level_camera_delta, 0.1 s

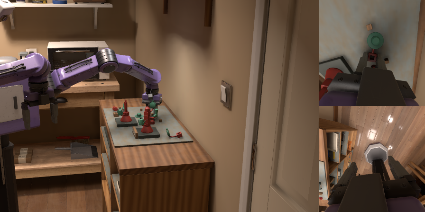R -420 482 1375, 0 100 0, -74 0 -67, 94. L -29 663 2019, 0 100 0, 96 0 -26, 28. Camera 696, 0 29 96, 100 -2 0

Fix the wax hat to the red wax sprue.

R500500500 L500500500500500500485
